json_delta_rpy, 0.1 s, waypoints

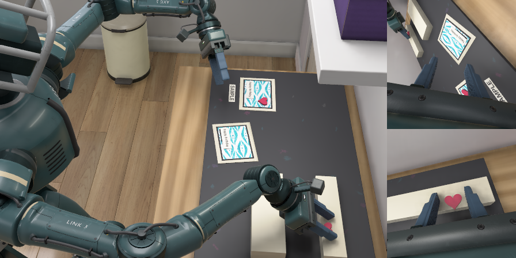R 734 -157 914, 76 -8 -64, -9 -100 1, 46. L 511 278 985, 24 -72 -65, -22 61 -76, 50. Base. Camera 440 -876 1898, 0 72 -69, 100 0 -1

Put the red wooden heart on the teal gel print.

{"right": {"position": {"x": -0.8, "y": -0.2, "z": 0.5}, "rotation": {"roll": 0.0, "pitch": 0.1, "yaw": -0.5}, "grip": 0.25}, "left": {"position": {"x": -0.9, "y": -0.5, "z": 0.4}, "rotation": {"roll": 0.1, "pitch": 0.1, "yaw": -0.6}}, "base": {"forward": 0.3, "left": -0.1, "turn_left": 0.0}}
